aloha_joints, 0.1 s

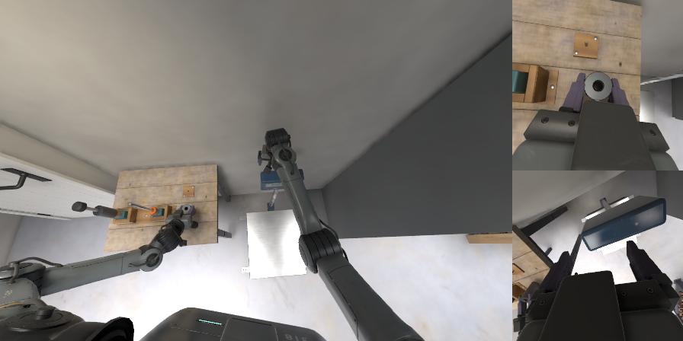R joints 28 -12 -22 62 2 -93 23, 551 -13 203, 0 0 -100, 0 -100 0, 94. L joints -2 59 -73 100 38 -36 66, 312 350 84, 66 10 -75, 15 -99 0, 41. Torso joints 619. Base. Camera 215 8 966, 36 5 -93, 15 -99 0
[-0.043, 1.028, -1.275, 1.752, 0.655, -0.622, 1.148, 0.44, 0.497, -0.216, -0.379, 1.079, 0.033, -1.617, 0.401, 1.00, 0.619, 0.000, 0.000, 0.000]

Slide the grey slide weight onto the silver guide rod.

[-0.061, 1.126, -1.254, 1.911, 0.679, -0.681, 1.118, 0.01, 0.498, -0.217, -0.380, 1.075, 0.033, -1.615, 0.402, 1.00, 0.619, 0.000, 0.000, 0.000]
